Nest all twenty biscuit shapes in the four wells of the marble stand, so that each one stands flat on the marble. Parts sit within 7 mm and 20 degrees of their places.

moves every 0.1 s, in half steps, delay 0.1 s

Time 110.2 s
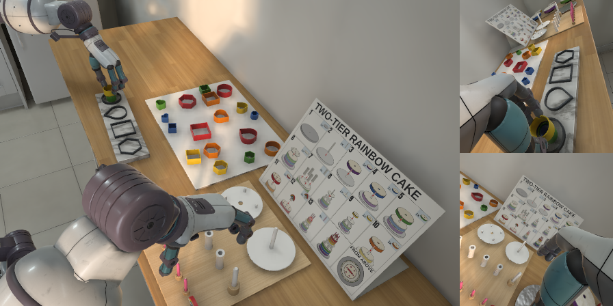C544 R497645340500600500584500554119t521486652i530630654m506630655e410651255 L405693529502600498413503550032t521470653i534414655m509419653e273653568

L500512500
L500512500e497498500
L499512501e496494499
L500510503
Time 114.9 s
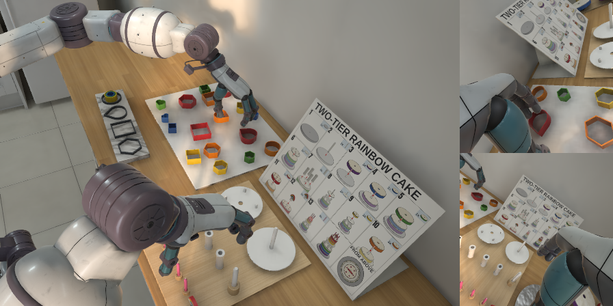C544 R497644340500600500584500554119t521486652i530630654m506630655e411651255 L516686485501600498405501532061t521483653i533401655m509401655e382642538

L619512455503494497500e592508383
L607518458501494496500
L591522464501494496500
L566522476
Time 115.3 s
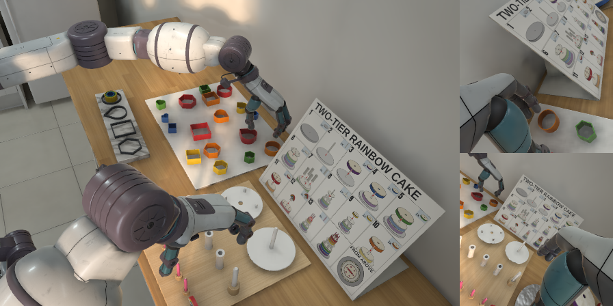C544 R497645340500600500584500554119t521486652i530630654m506630655e410651255 L540689475500600498404501528061t521483653i533401655m509401655e403644513

L541520486504496496500
L520512496
hold
hold
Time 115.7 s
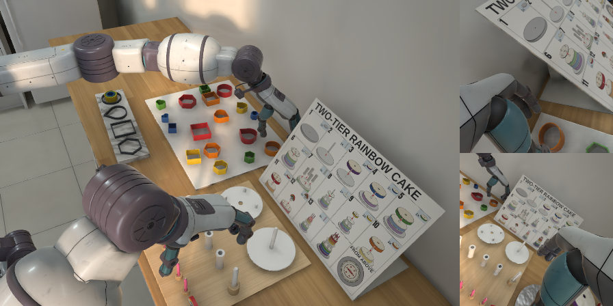C544 R497645340500600500584500554119t521486652i530630654m506630655e410651255 L548692473502600499403502526061t521483653i533401655m509401655e410647498

hold
L494514500
L487526499
L490530502
